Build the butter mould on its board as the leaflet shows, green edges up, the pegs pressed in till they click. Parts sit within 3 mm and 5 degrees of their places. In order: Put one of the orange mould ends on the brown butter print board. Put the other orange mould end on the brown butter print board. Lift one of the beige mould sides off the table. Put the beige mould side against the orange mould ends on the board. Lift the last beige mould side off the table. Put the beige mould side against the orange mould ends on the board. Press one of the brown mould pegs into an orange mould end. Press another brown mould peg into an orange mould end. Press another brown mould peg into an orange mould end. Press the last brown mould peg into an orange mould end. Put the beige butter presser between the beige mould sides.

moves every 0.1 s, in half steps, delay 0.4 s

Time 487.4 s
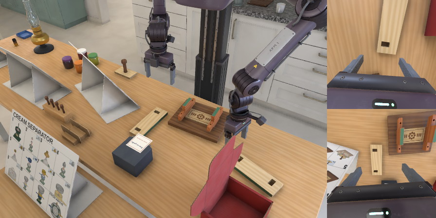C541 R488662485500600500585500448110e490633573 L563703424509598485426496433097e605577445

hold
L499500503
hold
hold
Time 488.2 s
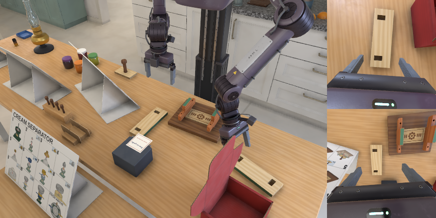C541 R489662485500600500585500448110e489633573 L564704415526591467423500437097e593582444

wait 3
L503512497
L509528491
L515542489499500498500
L515550484
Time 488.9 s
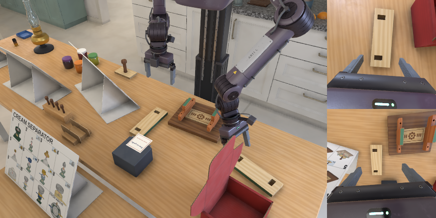C541 R489662485500600500585500448110e490633573 L564704416526591467423500437097e593582444

L514544487
L509530491e495530513
L505514498
hold
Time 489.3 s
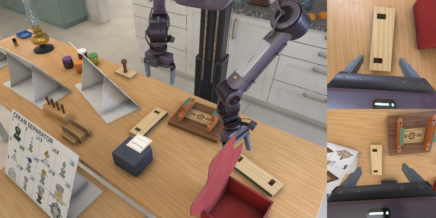C541 R489662485500600500585500448110e490633573 L566709413527591467423500437097e591585445

L499498503
L499498503500500500460
L499498503500500500460
L501498502500500500460
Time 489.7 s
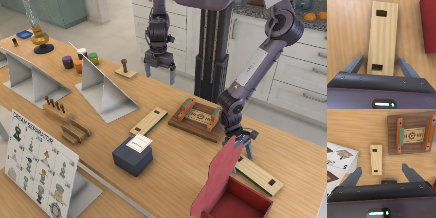C541 R489662485500600500585500448110e489633573 L569717411527591467423500437097e590591447

hold
hold
L499496503500500500460
L499496503500500500460
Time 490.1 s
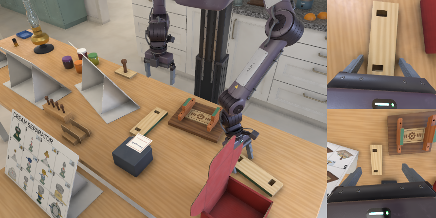C541 R488662485500600500585500448110e490633573 L569717411527591467422500437097e590591448

L499496503498500501490
L499498503498500501490
L499498503500500500490
hold
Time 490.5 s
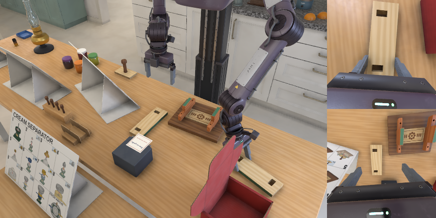C541 R489662485500600500585500448110e489633573 L569717411527591467422500437070e590591447

hold
hold
hold
hold
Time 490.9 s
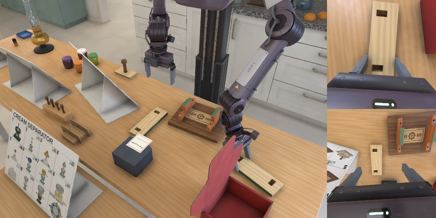C541 R489662485500600500585500448110e490633573 L569717411527591467422500437070e590591448

L499480503
L499464503
L500456500
L501458502
L501474502
L499490503
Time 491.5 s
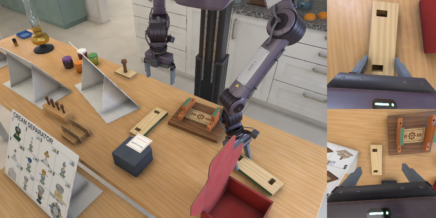C541 R489662485500600500585500448110e490633573 L568715411526591467422500437070e591590447

hold
hold
L501486511500502500500
L500470524501506502500
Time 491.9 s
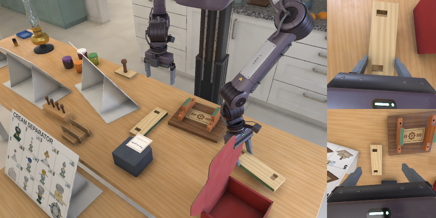C541 R489662485500600500585500448110e490633573 L569708411526591467422500437070e595585445

L501444541501512508500
L502422556505518511500
L498410567507524515500
L492404574507528516500e591436522
L484402580511532519500e599446538
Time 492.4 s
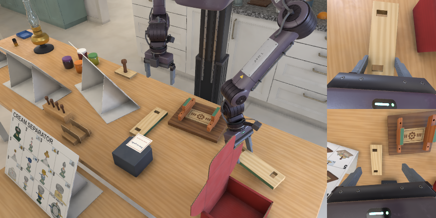C541 R488662485500600500585500448110e490633573 L568706413525591467421500439070e598583445

L476404581513536523500e602464559
L465408582512542527500
L454412582513548529500
L442416586517554532500
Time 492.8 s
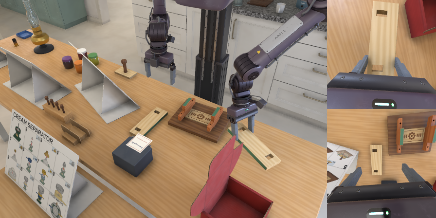C541 R489662485500600500585500448110e490633573 L568687427509595469412493453070e618569448

L433424583518558536500
L424434579520562539500
L419444572520562539500
L414458563518562540500
